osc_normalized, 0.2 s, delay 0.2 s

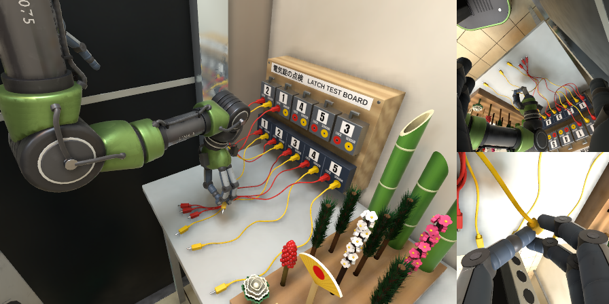R 208 -412 887, -43 -13 -90, -57 -73 38, 0, tips 0 -6 143, 12 13 147, -12 -2 142. L 309 -91 1183, 8 -21 -97, 96 -26 14, 126, tips 0 75 145, 12 -74 147, -12 -74 147. Base. Camera -282 -404 1370, 83 -4 -56, -5 -100 0

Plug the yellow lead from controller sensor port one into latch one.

[0.170, -0.126, 0.273, -0.240, -0.022, 0.457, 1.00, 0.000, 0.000, 0.000, 0.000, 0.000, 0.000, 0.000, 0.000, 0.000, 0.000, 0.000, 0.000, 0.000, 0.000, 0.000, -1.00, 0.000, 0.000, 0.000, 0.000, 0.000, 0.000, 0.000, 0.000, 0.000, 0.000, 0.000, 0.000]
